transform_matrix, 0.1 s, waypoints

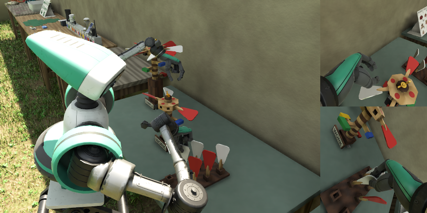R 414 68 903, 23 -13 -96, 66 75 6, 0, tips 15 37 124, 23 51 126, 6 51 125, -10 40 60, -21 40 54. L 472 409 1080, 0 -43 -91, -100 0 0, 23, tips 15 -27 124, 24 -66 125, 6 -66 125, -10 -40 66, -21 -39 60. Base. Camera 141 -841 1629, 17 86 -48, 98 -21 -3
right matrix: -0.712 0.663 0.231 0.414 0.653 0.746 -0.129 0.068 -0.258 0.059 -0.964 0.903; gripper: 0.000; thumb: 0.015 0.037 0.124; index: 0.023 0.051 0.126; middle: 0.006 0.051 0.125; ring: -0.010 0.040 0.060; little: -0.021 0.040 0.054
left matrix: 0.003 -1.000 -0.002 0.472 -0.905 -0.002 -0.425 0.409 0.425 0.003 -0.905 1.080; gripper: 0.023; thumb: 0.015 -0.027 0.124; index: 0.024 -0.066 0.125; middle: 0.006 -0.066 0.125; ring: -0.010 -0.040 0.066; little: -0.021 -0.039 0.060
base: 0.000 0.000 0.000

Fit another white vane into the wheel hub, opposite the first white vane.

right matrix: -0.718 0.656 0.232 0.414 0.648 0.752 -0.120 0.068 -0.254 0.064 -0.965 0.911; thumb: 0.016 0.049 0.120; index: 0.022 0.044 0.124; middle: 0.006 0.046 0.123; ring: -0.010 0.040 0.058; little: -0.021 0.040 0.053
left matrix: 0.003 -1.000 -0.002 0.472 -0.905 -0.002 -0.425 0.410 0.425 0.003 -0.905 1.080; gripper: 0.024; thumb: 0.015 -0.028 0.124; ring: -0.010 -0.040 0.065; little: -0.021 -0.039 0.059
